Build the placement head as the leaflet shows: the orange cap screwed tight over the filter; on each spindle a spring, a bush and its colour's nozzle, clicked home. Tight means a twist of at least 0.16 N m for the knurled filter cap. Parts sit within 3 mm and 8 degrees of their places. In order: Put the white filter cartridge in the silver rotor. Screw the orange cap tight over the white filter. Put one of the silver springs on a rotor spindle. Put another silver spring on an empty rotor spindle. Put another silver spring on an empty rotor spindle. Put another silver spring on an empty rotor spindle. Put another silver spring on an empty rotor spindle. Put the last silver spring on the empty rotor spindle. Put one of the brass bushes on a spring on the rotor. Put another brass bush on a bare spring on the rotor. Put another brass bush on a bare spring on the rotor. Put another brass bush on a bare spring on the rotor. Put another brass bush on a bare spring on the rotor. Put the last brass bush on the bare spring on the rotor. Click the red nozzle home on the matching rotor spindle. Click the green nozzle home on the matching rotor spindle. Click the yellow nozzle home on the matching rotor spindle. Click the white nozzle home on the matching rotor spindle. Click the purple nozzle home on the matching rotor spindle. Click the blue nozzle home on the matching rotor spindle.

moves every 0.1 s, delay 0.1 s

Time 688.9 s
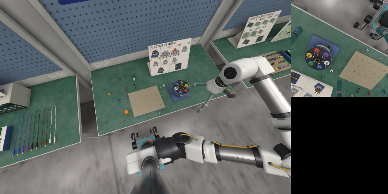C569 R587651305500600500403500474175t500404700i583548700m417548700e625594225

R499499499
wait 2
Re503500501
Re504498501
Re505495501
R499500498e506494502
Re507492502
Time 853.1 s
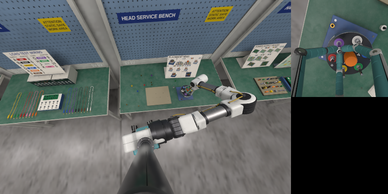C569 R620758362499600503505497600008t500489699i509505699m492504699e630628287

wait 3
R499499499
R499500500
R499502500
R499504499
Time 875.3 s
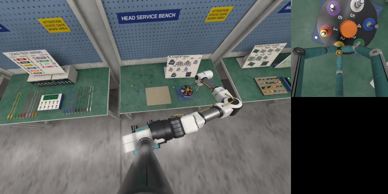C569 R638764375500600501505499600010t500488698i508506699m489506699e632652289

Rt500499500i501500500m499500500
Rt500498500i501501500m499500500
Rt500498500i501501500m499501500
Rt500497500i502501500m498501500
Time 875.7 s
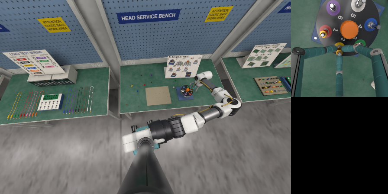C569 R638765375500600501505499600014t500486698i510507699m488507700e632653289

Rt500497500i503502500m497502500
Ri504502500m497502500
Rt500498501i504502500
Rm499501500
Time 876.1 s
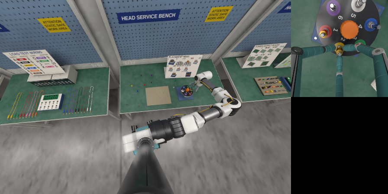C569 R638765375500600501505499600021t500483699i514509699m485509700e632653289

Rm499500500
Rt500499500i501500500
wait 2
R499487499t500498500i502501500m499501500
R497475499
R486464503m499501500
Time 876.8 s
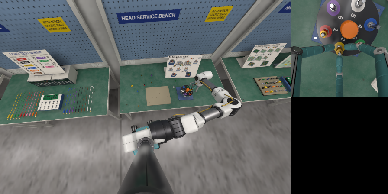C569 R638764375500600501505499600027t500480699i517510699m483510700e632653289

R470462507
R452471513
R440484518
R432498520
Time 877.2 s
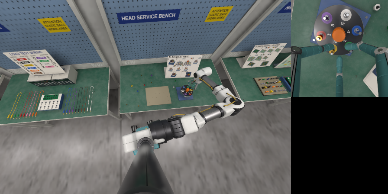C569 R626753379500600501505499600028t500479699i518510699m483510700e632652290

R430507522500501500500
R429512522
R429514522500501500500e473565530
R429516522
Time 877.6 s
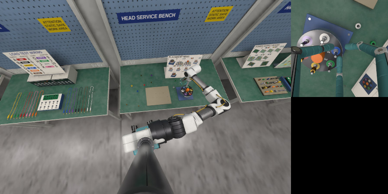C569 R607756385500600501506499600028t500479699i518510699m483510700e629669294

R429516522
R429517521
R429517521500501500500
R430517521
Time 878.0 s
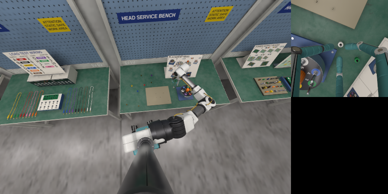C569 R584762393500600500506500600028t500479699i518510699m483510700e618686304

R430517521
R430517521
R430517521
R429517521
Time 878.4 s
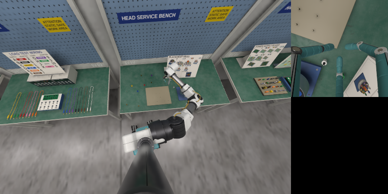C569 R560768401500600500507500600028t500479699i518510699m483510700e600700318

R430517521
R430517521500501500500
R431518521
R433521520
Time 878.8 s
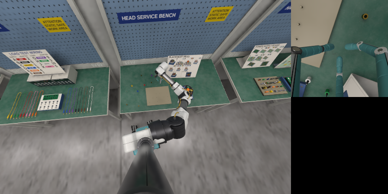C569 R540774407500600499507501600028t500479699i518510699m483510700e586705325

R438526518
R451531514
R465534509
R481531505
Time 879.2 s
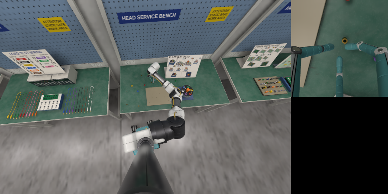C569 R522783413500600499508501600028t500479699i518510699m483510700e568708332

R491526501
R498516500
hold
hold
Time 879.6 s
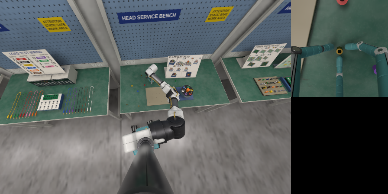C569 R519791414500600499508501600028t500479699i518510699m483510700e561710332

hold
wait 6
R500499498t500501500i499499500m502499500
R500499498501500500500t500505499i494496498m507496498
Rt500502500i498499500m502499500
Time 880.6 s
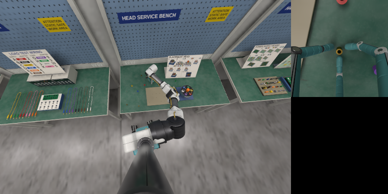C569 R519791414500600500508500600028t500480699i518510699m483510700e561710332

Rt500504500i497498500m504498500
Rt500503501i498499501m503498501
Rt500504500i497498500
Rt500505500i496498500m504497500
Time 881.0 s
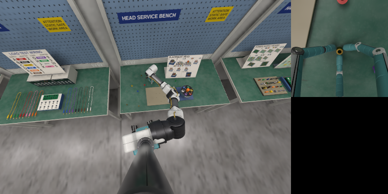C569 R519792414500600500508500600017t500485699i514508699m488507700e561710332

Rt500505500i496498500m505497500
Rt500501500m501499500
Rt500503498i496498498m505497497
Rt500508497i491494496m511494495
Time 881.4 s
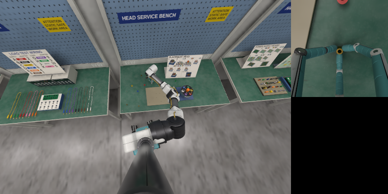C569 R519791414500600500508500600012t500487700i511507700m490506700e561710332

Rt500509497i490494496
Rm510494496
Rm509493496
hold
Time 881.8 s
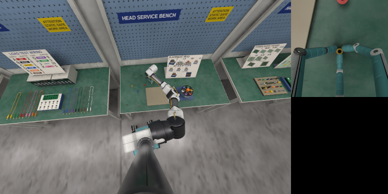C569 R519792414500600500508500600010t500488699i510506699m492506699e561710332

hold
R501488498e504495504
R504478498e510492504
R516467495
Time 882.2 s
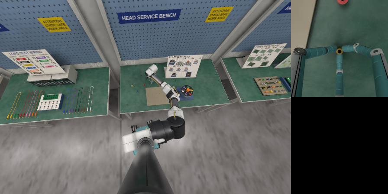C569 R519790414500600500508500600010t500488699i510506699m492505699e562710332

R529463491500499500500
R546465487
R557468484
R564473483500498500500
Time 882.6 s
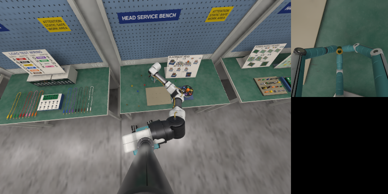C569 R529780412500600501507499600010t500488699i510506699m492505699e572708331

R566476482
R567478482499497500500
R567479482e550480478
R567479482499497500500i492493496m509493496
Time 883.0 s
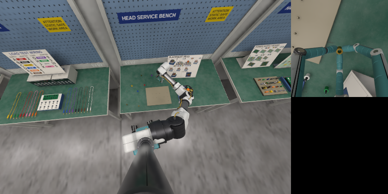C569 R550772406500600501505499600010t500488699i510506699m492505699e589704324

R567479482
R567478482500497499500
R567479482500497499500
R567479482500497500500
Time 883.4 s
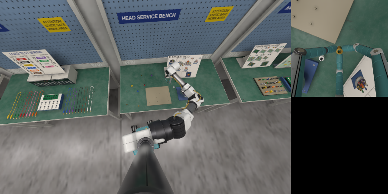C569 R572766401500600501502499600010t500488699i511506699m492505699e604697316

R567479482500497500500
R567479482
R567479482500498500500
R567479482500498500500
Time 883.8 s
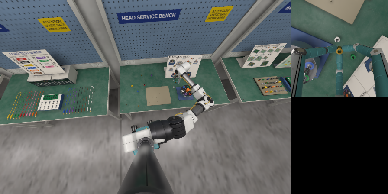C569 R596759395500600501499499600010t500488699i511506699m492505699e619684304

R567479482500498500500m508492496
R566481482500498500500
R564484482500498500500
R559492484
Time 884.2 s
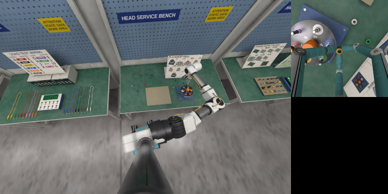C569 R615754390499600501497499600010t500488699i510506699m491504699e625675299

R549501486500499499500
R534510490500499499500
R519515494
R507512497
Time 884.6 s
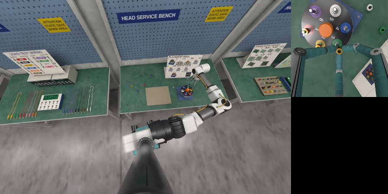C569 R631756387500600501495499600010t500488699i510506699m491504699e629667294

R501507498
R499501498m509494496
R499499498
hold
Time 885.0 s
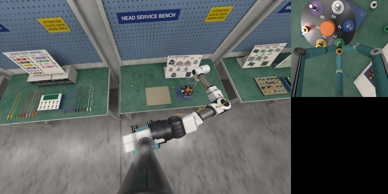C569 R631758386500600501495499600010t500488699i511506699m491505699e629668294

hold
R499499499
R499500499
R499502498
R499503498
R499504498
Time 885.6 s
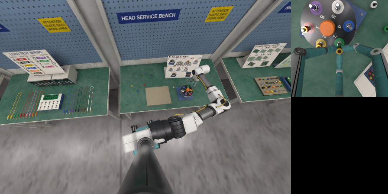C569 R631759386500600501495499600010t500488699i511506699m491505699e629668294

R499504498
hold
hold
R499499498
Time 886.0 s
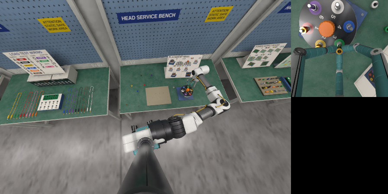C569 R631760386500600501495499600010t500488699i511505699m491505699e628669294

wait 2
Rm508493497
hold
R499498498
hold
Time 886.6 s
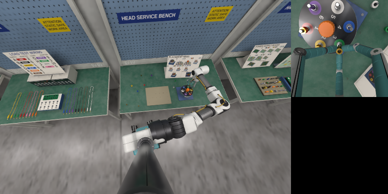C569 R631761386500600501495499600010t500488699i510506699m491505699e628669294

hold
R499503498
R499509498
R499512498
R499511498t500506498i494495498m506495498
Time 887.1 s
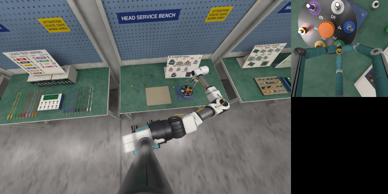C569 R631763386500600501495499600010t500488699i510506699m491505699e628671294

R499507498t500502499i498498499m502498499
Rt500499500i501500500m499500500
Rt500499500i501501500m499501500
Rt500498500i501501500m498501500
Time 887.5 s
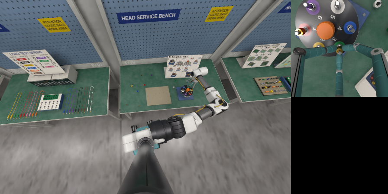C569 R631765386500600501495499600013t500487699i512506699m490505700e628672294

Rt500498500i502501500
Rt500497500i503501500m497501500
Rm496502500
Ri501501500
Rt500499500m498502500
